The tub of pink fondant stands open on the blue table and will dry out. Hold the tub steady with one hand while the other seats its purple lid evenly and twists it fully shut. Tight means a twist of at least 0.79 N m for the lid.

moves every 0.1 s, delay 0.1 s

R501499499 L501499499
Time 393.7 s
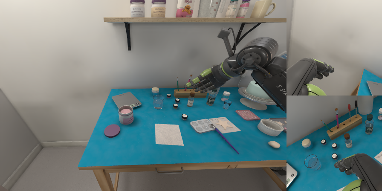C531 R549554362429566525559536573096t515488623i521606624m504606625r487607622l472604602e612560289 L393540318556557560573501431096t515512623i521394624m504394625r487393622l472396602e365578236

Le501502504
L500499499e502506510
L500499499e504509517
R500499499 Le504510518
L501499499e505509519
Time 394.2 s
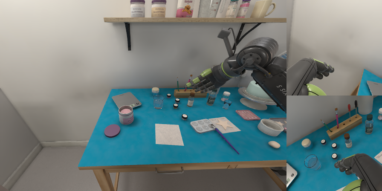C531 R549554362429566525559536573096t515488623i521606624m504606625r487607622l472604602e612560289 L393540318557557560573500431096t515512623i521394624m504394625r487393622l472396602e366581240

Le506509520
Le507509522
R498502500501499501500 L504502501499500501500
R493507503502498502500 L510506507497499502500
R487513506504497503500 L519511513495499504500e493485489
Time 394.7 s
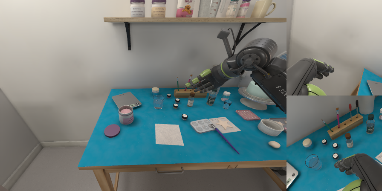C531 R548556363428565525557535574096t515488623i521606624m504606625r487607622l472604602e612561289 L395542319555559559573500432096t515512623i521394624m504394625r487393622l472396602e368584249

R479520509506495504500 L528517519493499507500e491477490
R475524510507493505500 L532523523491498508500e495477505
R476525511507493506500 L531523524491498507500e500483520
R476524512507494506500 L531523524491498507500e507491535
R474526512508494506500 L533526525490498508500e512495543
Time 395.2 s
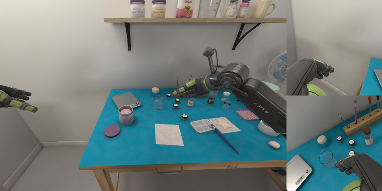C531 R534568369420555523545530584096t515488623i521606624m504606625r487607622l472604602e610571290 L410554331545574550575499434096t515512623i521394624m504394625r487393622l472396602e367574255

R472527512508493506500 L536528527490498509500e515492544
R472528512508493507500 L537530526490499509500e517487540
R471528512508493507500 L536531526489499509500e519486539
R471529511508493506500 L535532525489498509500e520485537
R471529511508494506500 L535533525489498509500e524483537
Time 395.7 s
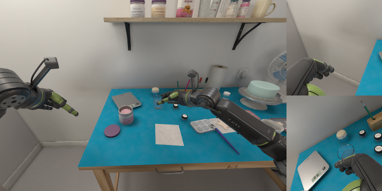C531 R518584376411542519530521593096t515488623i521606624m504606625r487607622l472604602e604584292 L429572345529589535577500436096t515512623i521394624m504394625r487393622l472396602e377567278

R472528511509494507500 L534533525490498508500e527482535
R472529511509493507500 L533535524490498508500e529483533
R471530510508493506500 L532537523489498509500e532483532
R471530509508493506500 L530538521489498509500e536488531
R473528508508493506500 L526538519490498508500
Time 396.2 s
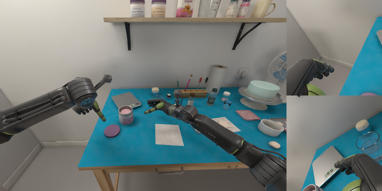C531 R503599382405530512516510598096t515488623i521606624m504606625r487607622l472604602e595594294 L444590357514597519579501439096t515512623i521394624m504394625r487393622l472396602e390560292

R475526506507494506500e479508509 L521537515491499507500
R481520505506496504500e478512505 L515532510494500505500
R486516503504498503500e480517500 L509524506497500503500
R492508500503499502500e487513499 L505513502
Re494506499
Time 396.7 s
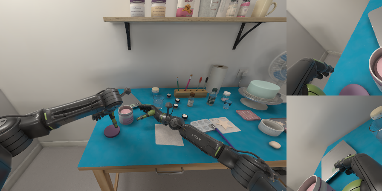C531 R492611384402520506506500600096t515488623i521606624m504606625r487607622l472604602e583601296 L453607363503600507580501440096t515512623i521394624m504394625r487393622l472396602e407563302

hold
hold
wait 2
L499498499
R499498497
hold
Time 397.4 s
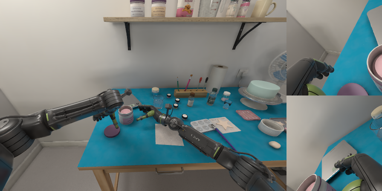C531 R492611384402520506507500600096t515488623i521606624m504606625r487607622l472604602e583601297 L453607363504600507580501440096t515512623i521394624m504394625r487393622l472396602e406563302

hold
L500498499
R500498499
L500502499
L501508501
L503517502
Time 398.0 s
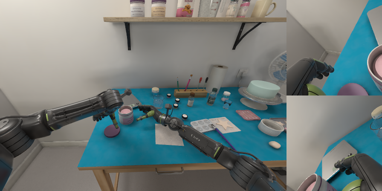C531 R492611384402520506507500600096t515488623i521606624m504606625r487607622l472604602e583601297 L453609363504600507580501440096t515512623i521394624m504394625r487393622l472396602e407564303

L503525502
L502527501500499500500
L501521500
L501513500e502505500
L500506499e500499500
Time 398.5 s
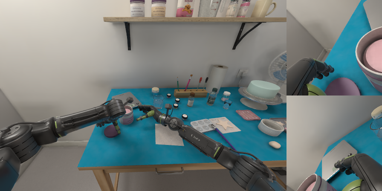C531 R492611384402520506507500600096t515488623i521606624m504606625r487607622l472604602e583601297 L454621364504600507580501441096t515512623i521394624m504394625r487393622l472396602e409570303

Le500499500
hold
hold
L500500499
L500502499
L500504498
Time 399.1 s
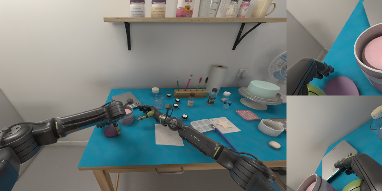C531 R492611384402520506507500600096t515488623i521606624m504606625r487607622l472604602e583601297 L454622364504600507580501441096t515512623i521394624m504394625r487393622l472396602e409570303

L500504498
L499504499
L499505499
L500499499
hold
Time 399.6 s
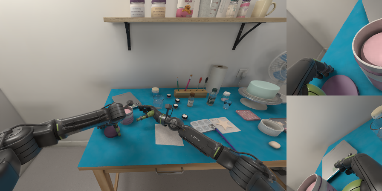C531 R492611384402520506507499600096t515488623i521606624m504606625r487607622l472604602e583601297 L454624364503600508580502441096t515512623i521394624m504394625r487393622l472396602e409571303

hold
hold
hold
hold
L501498499500501500500t500496501i500504501m500505500r500505500l500503502
L503497499
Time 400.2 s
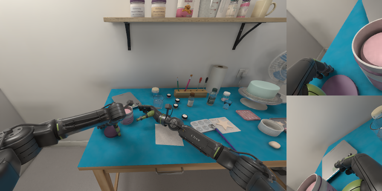C531 R492611384402520506507500600096t515488623i521606624m504606625r487607622l472604602e583601297 L454623364503600507580502440096t515511623i521396625m504395625r487395622l472396603e409571303

Lt500496501i500507501m500505500r500505500l500503502
Lt500494500i500506500m500505500r500505500l500504502
Lt500494500i500505500m500505500r500505500
Lt500495500i500504500m500505500r500505500l500503501
Lt500495500i500505500m500505500r500505500
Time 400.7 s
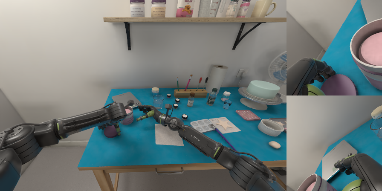C531 R492611384402520506507500600096t515488623i521606624m504606625r487607622l472604602e583601297 L455623364503600507580502440084t515503624i521404625m504403625r488403622l472402606e409571303

Lt500498500i500501500m500501500r500506500
Lt500493501i500501500l500505502
L500497499t500488502i500503501m500501501
L500489499i500505501m500503500
L500477499t500490501i500507501m500505500r500501500
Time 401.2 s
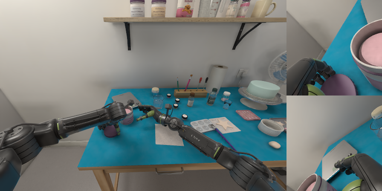C531 R492611384402520506507500600096t515488623i521606624m504606625r487607622l472604602e583601296 L455621364503600507580502440082t516501625i521404625m504402625r488409622l472408608e409570303

L501464499r500502500
L502455500
L505449504e508471506
L509449510e513462506
L517457520e526466509
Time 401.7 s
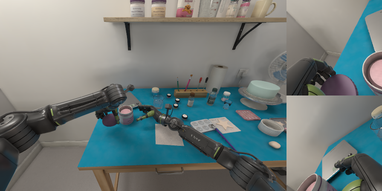C531 R492611384402520506507500600096t515488623i521606624m504606625r487607622l472604602e583601297 L457598367503600507580502440082t516501625i521405625m504403625r487409621l472408608e412557305

L525467529e540476512
L529479534500500499500
L529488535
L523495528
L516498520
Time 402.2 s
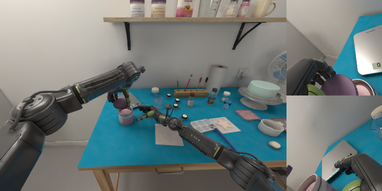C531 R492611384402520506507500600096t515488623i521606624m504606625r487607622l472604602e583601296 L471587383504600506580501440082t516501625i521405625m504403625r487410621l472408608e435549310

L508499510
hold
hold
hold
hold
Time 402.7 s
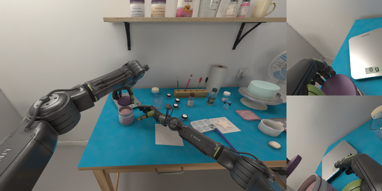C531 R492611384402520506507500600096t515488623i521606624m504606625r487607622l472604602e583601296 L473587387504600507580501440082t516501625i521405625m504403625r487410621l472408608e440549310

hold
hold
L499500498
hold
Lt499490500
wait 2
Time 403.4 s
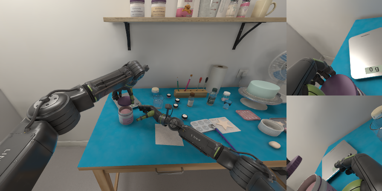C531 R492611384402520506507500600096t515488623i521606624m504606625r487607622l472604602e583601296 L473588386504600508580501440082t515501624i521405625m504403625r487409621l472408608e440549310

R494501499
R487504499 L499501498
R480506500 L498503499
R475506500 L497504499
R474505500 L498504498
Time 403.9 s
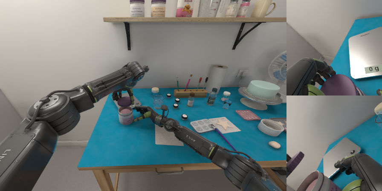C531 R484614385402520506506500600096t515488623i521606624m504606625r487607622l472604602e577602299 L473589386504600508580501440082t515501624i521405625m504403625r487409621l472408608e439550310

R475503500 L498505498
R478501500 L498505498
R481500500 L499505499500500501500
R485499499e485504501 L499504499
R490499499t500505501i500495501m500495500r500495500l500497502e488506499 L499504498
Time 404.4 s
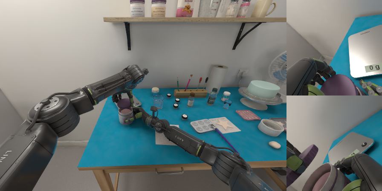C531 R474616386402520506506499600096t515488623i521606624m504606625r487607622l472604602e569603301 L473592386503600507580502440082t515501624i521405625m504403625r487409621l472408608e439552310

R494498498e492504499 L499504498
R497498498t500505501i500493501m500495500r500495500l500497502e496502500 L499505499
Rt500506500i500495500m500495500r500495500l500496502 L499505499
Rt500506500i500495500m500495500r500495500 L499505499t500489501i498506500
Rt500505500i500496500m500495500r500495500l500497501 L499504499
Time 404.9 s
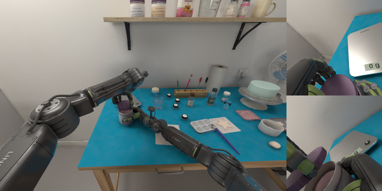C531 R472616386402520506507500600085t515497624i521596625m504598625r488598622l472599605e567604301 L472595386503600507580502440082t515501624i521405625m504404625r487410621l472408608e438553310

Rt500501500i500495500m500495500r500495500 L499505498
Ri500501500m500495500r500495500 L499505498
Ri500501500m500495500r500495500l501491503 L499505499
Rt500503501i500499500m499500500r500495500l501489504 L500504499
Rt500521501i500489501m500496500r500498500l500495502 L500504498
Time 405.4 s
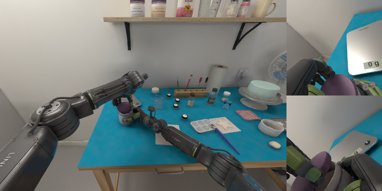C531 R472616386402520507507500600083t515496624i521595625m504593625r488592622l472592608e567604301 L472598386503600507580502440082t515501624i520405625m504404625r487410621l472408608e438555311

Rt502540498i500480501m500491500r500496500 L499503498
Rt503551492i499475499m501487499r500494500 L499502499
Ri499474499r500493500
Rm500486499l500499501
Rr501492500
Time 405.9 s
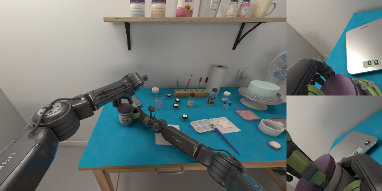C531 R472616386402520507507499600077t516501625i521593626m504593625r487593621l472590609e567604301 L472600386503600507580502440082t515501624i520405625m504404625r487410621l472408608e438556311

Rl500499500 Li501506501
Ri500473499l500498501
hold
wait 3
Rt501548493m501486499 L500500499500500501500
L501501499499500502500
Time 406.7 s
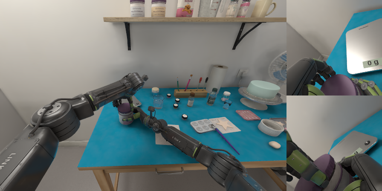C531 R472616386402521507507499600078t516501625i521593626m504593625r488593621l472590609e567604301 L472600386503600507580502440082t515501624i521405625m504404625r487410621l472408608e438556311

L501503499498500502500
L501504499
L500504499
L499504498
L499505498
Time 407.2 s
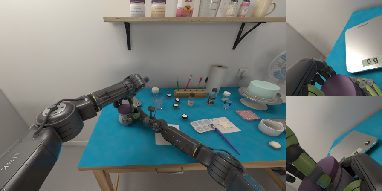C531 R472616386402520507507499600078t516501625i521593626m504593625r488593621l472590609e567604301 L472602386501600506580503440082t515501624i521405625m504404625r487410621l472408608e440557311

L499505499
L500505499
L500507499
L499499499
hold
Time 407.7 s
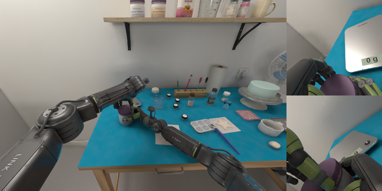C531 R472616386402521507507499600078t515501625i521593626m504593625r488593621l472590609e567604301 L472603387501600506580503440082t515502624i521406625m504404625r487410621l472408608e440558311

L500500499
Lt502489501i499505501
hold
hold
L500499498501510500500t501485501i499508501
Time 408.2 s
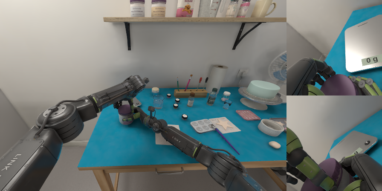C531 R472616386402520507507499600078t515501625i521593626m504593625r488593621l472590609e567604301 L472603387501600506580503440082t515502624i520405625m504404625r487410621l472408608e440558311

L500499498501522500500t502470500i499516501m501508500r501503500
L499499498501534500500t503453495i499525500m501513500r501505500
L499499498501542500500t503451493i500527500m501515500e456502493
L498499499501545500500t502451492i500527499m501515499r501507500l501501501
L498498499501545500500r501506500
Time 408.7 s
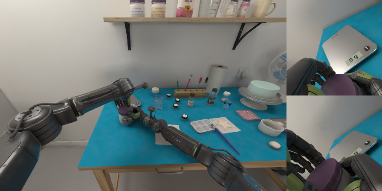C531 R472616386402521507507499600078t515501625i521593626m504593625r488593621l472590609e567604301 L473604386504600504528503404080t517500625i521406626m504404625r487411622l472408608e420559308

L499498499501546500500i499527499r500505500
L499498499501545500500t501452492r500504500
L499498499502543499500e488507495
L499498499502541499500
L499498499501540499500
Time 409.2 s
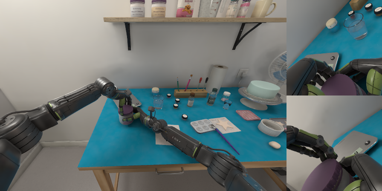C531 R472616386402521507507499600078t515501625i521593626m504593625r488593621l472590609e567604301 L472604385505600499449502414079t517499625i521406626m504405625r487411622l473409609e411563304

L499498499501540499500
L500499499501534499500t499473499i499515501m500508500r501502500
L501499499501523499500t500498500i500502500m500501500r500501500
L501498499501512499500t500502500i500498500m500498500r500498500l500498499
Lt500503500i500496500m500496500r500496500l500496498
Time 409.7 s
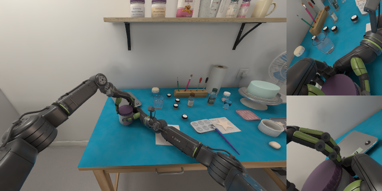C531 R472616386402521506506499600078t515501625i521593626m504593625r488593621l472590609e567604301 L472604385505600497413502450083t517502624i521404625m504404625r487410622l473409608e420565307

L500498498t499507499i500495500m500491500r500486500l500489495
L500499498501500500500t498511498i500493499m500491500l500490495
L500500499500500500500t499508499i500493499r500491500
L500501499497500500500t499503499r500494500l499495497
L501501499497496500500
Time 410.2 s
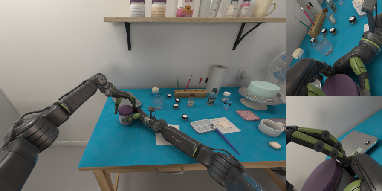C531 R472616386402521507507499600078t515501625i521593626m504593625r488593621l472590609e567604301 L472604385505600495413502451096t516512623i521394624m504394625r487395622l473399603e421565308

L501499499498487500500r501498500l499497499
L500499499499476500500
L499498499500467500500e476496493
L500499499500462500500
L501498499500461499500e491496497
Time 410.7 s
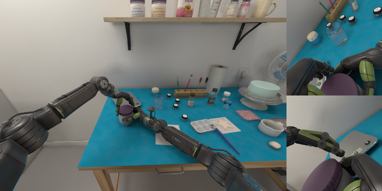C531 R472616386402521507507499600078t515501625i521593626m504593625r488593621l472590609e567604301 L472604385507600497445501416096t515512623i521394624m504394625r488393622l472396602e412563305

L502499499499460499500
L501499500499458500500
L502499500499456500500
L501499500500454500500
L501500499500454500500t500494502i500505501m500504500r500504500l500502501
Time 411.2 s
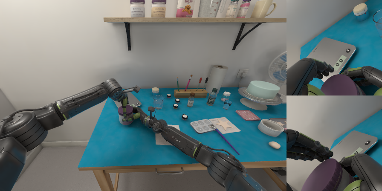C531 R472616386402521506506499600078t515501625i521593626m504593625r488593621l472590609e567604301 L473605386508600503521502402096t515512623i521394624m504394625r488393622l472396602e417561307

L501499499499462500500t500489502i500509502m500505500r500505500l500503502
L501499499499472500500i500508501m500505500
L500499499499483500500i500505500m500505500r500504500
Lt500501500i500504500m500505500r500504500l500503502
Li500504500m500505500r500504500l500504502
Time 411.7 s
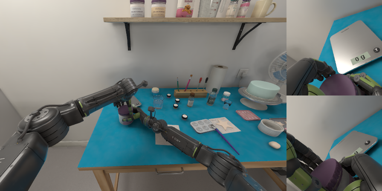C531 R472616386402520506506499600078t515501625i521593626m504593625r488593621l472590609e567604301 L473604386506600506562501421085t515503624i521405625m504402625r488400622l472399604e429561310

L499499498500501501500i500505500m500505500r500504500
L500499498500508500500i500499500m500505500r500504500l500502501
Rt503547493i498473499r500491501 L500499498500518500500m500505500r500504500l500502501
L500498498501530500500t500494501i500504500m500501500r500507500l501507503e474501495
L500498498501540500500t500476502i499514501m500506500
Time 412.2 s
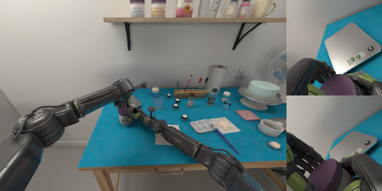C531 R472616386402520507507499600078t515500625i520593626m504593625r487593622l472590609e567604301 L473604386506600504539502408083t515504625i521405625m504406625r488407622l472405607e422561308

L499498498501545499500t502458498i499523500m500511499
Rr501493500 L499498499501545499500t502452495i499527499m500514499
L499498499501539500500m501515499r500506500e486504494
L499497499502530500500i499528499
L500497500501521499500r500506500
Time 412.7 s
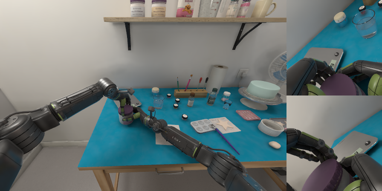C531 R472616386402521507507499600078t515501625i520593626m504593625r488593622l472590609e567604301 L473605385507600499467501406079t516500625i522407625m503406625r487411622l473409609e411563304

L500497500501514499500t501454494r500506500
L500497499501511499500
L500497498501510500500
L500497498501509500500
L500497498501509499500t498454494r501506500
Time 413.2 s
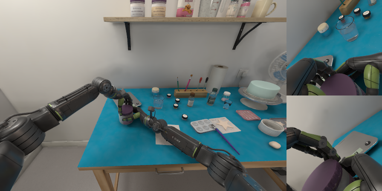C531 R472616386402521507507499600078t516500625i520593626m504593625r488593622l472590609e567604301 L472605385507600497447501415078t517500625i522407626m503406625r487412622l473409609e412565304

L500497499501510499500
Rt501547493i500473499l500499500 L501497499501510500500
L501498498501510500500
L501498498501510499500
Rl500501500 L500497498501510499500t497454494
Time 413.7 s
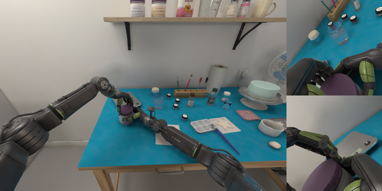C531 R472616386402521507507499600078t516500625i521593626m504593625r488593622l472590609e567604301 L472605385507600496433501426078t518500625i522407626m503406625r487412622l473409609e414566305

L500497498501511500500
L501498498500511500500t493455494m503515499r502506499
R500498496r500492501l500497501 L501498497500511500500
L501497496501510500500t489455493r503502500
L501497495500508499500t486456493i500530498m504516498r503500500
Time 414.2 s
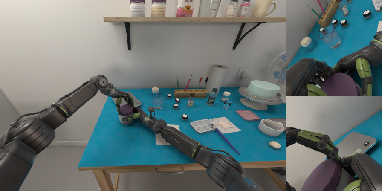C531 R472616387402520509509498600078t517500625i522592626m505592625r488592622l472589609e566605301 L472605386506600495423501436078t523498626i520405625m502406626r486412622l473409609e418566307

R500498498500500500500 L500499499500499500500t484456493r503503500
Lt483457493r503507500
R499498494t498549492i498475499m500488499r500494500l501500500
Lt486458493
hold
R500499499500500500500t497548492 L500499499500500500500t485457493r503507500
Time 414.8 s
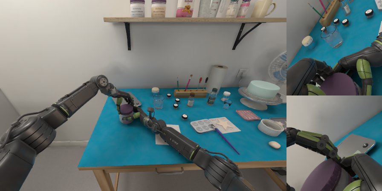C531 R472616388403520512511497599078t518499625i521592626m505592625r488591622l473589609e564607300 L472605387506600495426501433078t519498626i520405625m502405625r487411622l473409609e418566307

hold
hold
hold
Rt497542496i499479500m500490500l500499500 L499499495500505500500t493464496i500526500m503516499r502507500
Rt498518500i500491500m500496500r500498500 L498499493500507500500t495485500i500511501m502507500r501503500
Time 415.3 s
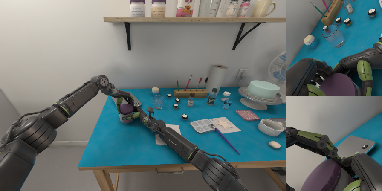C531 R472616389403520514513496599078t518499624i521592626m505592625r488591622l473589609e562608299 L472605387506600496427501432078t515498625i521405625m502404625r487410622l473409609e418566307

Rt500499500i500501500m500501500r500501500l500501500 L499499493500507500500t500501500i500499500m500499500r500499500l500499500
R500498494t500498500i499504500m500503500r500503500 Lt499503500i500498500m500498500r500497500l500497499
Rt498497500i499506500m500505500r500505500l500504499 Lt498505500i500497500m500496500r500496500l500495498
R500495495t496492499i500509500m500514500r500511500l500511495 Lt498511498i500491499m501491500r501487500l500489495
Rt496491498m499512500r500510500l500511495 Lm502491500r501489500
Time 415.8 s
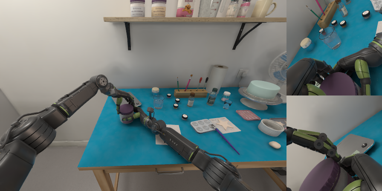C531 R473617388403520512512497599093t518491624i521599626m505599625r488597622l473594607e564607299 L472605386506600495423501436093t515505625i521397624m502397625r486402622l473404606e418566307

R500496496t497495499i500506499r500508500 L499498498t500507498r501492500l499492496
R506496494499497500500t499500500r499505500l498507497e513489505 L499492498i500501500m501500500r501496500
R515496492i500503499 L500483497
R526494493 L500474494503500499500
R531494493e526498493 L499467491506500499500t500501500
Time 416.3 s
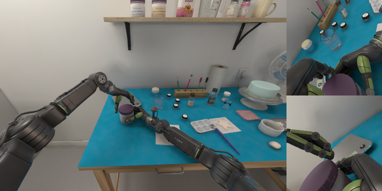C531 R479615386403520509509498600096t515488623i521606624m504606625r487607622l472603603e572605299 L472598385506600497423503436096t515511623i521398625m504393625r488393622l472396602e416564306

R535491494l500502499e527498491 L497464486509500498500
R536488494 L496465482512500497500
R534485495 L494468479513499497500
R530485495 L495472478512499498500
R524487496 L496479481510500498500
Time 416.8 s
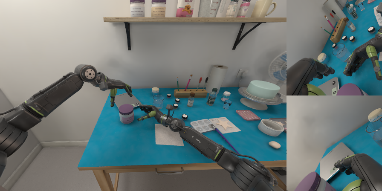C531 R496610385403520509509498600096t515488623i521606624m504606625r487607622l472604602e584603295 L470582378510598516424518438096t515512623i521398625m504393625r488393622l472396602e403562301

R517489497 L497485486507501498500
R508493498 L499493493
L500498497
L500500499500500500500
Le499498499
